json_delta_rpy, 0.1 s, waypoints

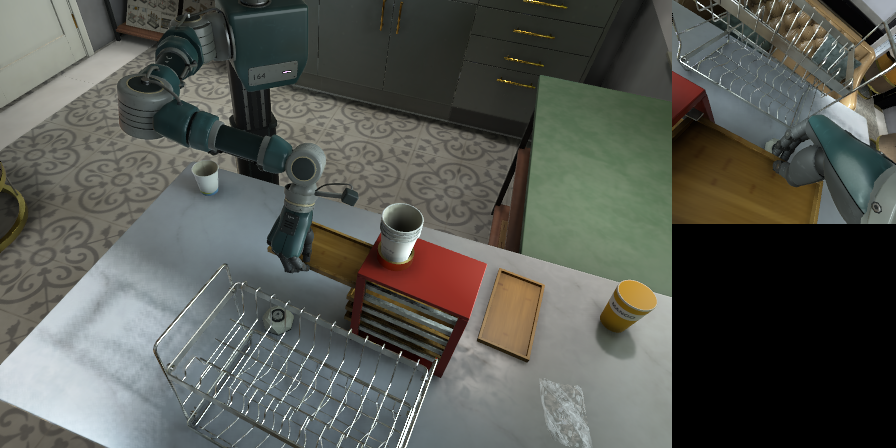R 628 -95 187, -7 21 -97, 60 -77 -21, 1, tips 16 36 124, 26 52 125, 8 53 124, -9 40 59, -20 38 54. Base. Camera 1197 -304 947, -62 30 -73, 40 92 5

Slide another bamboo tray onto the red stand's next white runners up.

{"arm": {"position": {"x": 38.2, "y": 37.9, "z": 0.0}, "rotation": {"roll": 3.3, "pitch": -4.1, "yaw": -0.3}, "thumb": {"thumb_x": 3.4, "thumb_y": 30.3, "thumb_z": -14.0}, "index": {"index_x": -5.3, "index_y": -13.3, "index_z": -6.2}, "middle": {"middle_x": -3.8, "middle_y": -15.2, "middle_z": -9.0}, "ring": {"ring_x": -0.1, "ring_y": 0.2, "ring_z": -0.6}, "little": {"little_x": 0.6, "little_y": -0.1, "little_z": 0.3}}, "base": {"forward": 0.0, "left": 0.2, "turn_left": 0.0}}
